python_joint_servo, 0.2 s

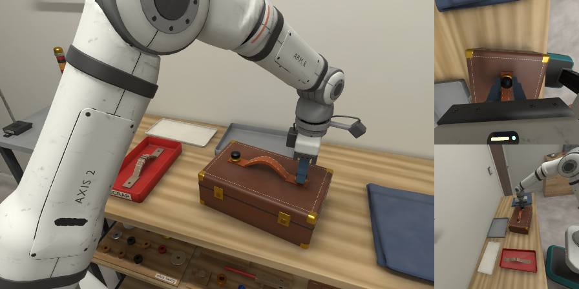R joints 18 27 96 -1 57 59, 578 -174 937, -1 -1 -100, -97 -22 1, 23. Torso joints 423. Camera 58 -292 1355, 68 48 -56, 56 -83 -1
arm.servo_j([0.320, 0.474, 1.676, -0.011, 0.996, 1.033])
arm.gripper.move(0.023)
torso.move(0.423)

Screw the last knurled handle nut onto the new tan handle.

arm.servo_j([0.317, 0.475, 1.672, -0.013, 1.000, 1.551])
arm.gripper.move(0.000)
